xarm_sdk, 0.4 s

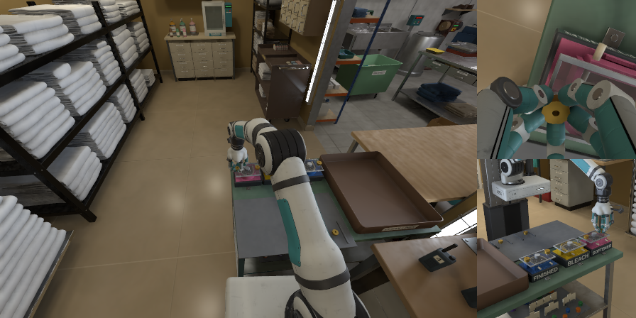R 705 177 947, 1 0 -100, -51 -86 0, 20, tips 0 -19 147, 16 -6 147, 10 14 147, -11 14 147, -17 -6 146. Base. Camera 25 187 1673, 72 -2 -70, -2 -100 0
arm.set_servo_cartesian([704.8, 177.4, 946.6, -179.8, -0.5, -30.4])
arm.set_gripper_position(108)
arm.move_thumb(0.0, -18.6, 146.5)
arm.move_index(16.3, -6.1, 146.9)
arm.move_middle(9.9, 14.1, 146.6)
arm.move_ring(-11.2, 14.3, 146.9)
arm.move_little(-16.9, -5.9, 146.5)
base.move(0.0, 0.0, 0.0)

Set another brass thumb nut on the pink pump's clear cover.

arm.set_servo_cartesian([704.8, 177.3, 945.3, -179.7, -0.6, -61.4])
arm.set_gripper_position(112)
arm.move_thumb(0.0, -19.6, 146.5)
arm.move_index(17.4, -5.8, 146.9)
arm.move_middle(10.1, 15.1, 146.6)
arm.move_ring(-11.9, 14.2, 147.0)
arm.move_little(-17.3, -6.6, 146.5)
base.move(0.1, 0.0, 0.0)
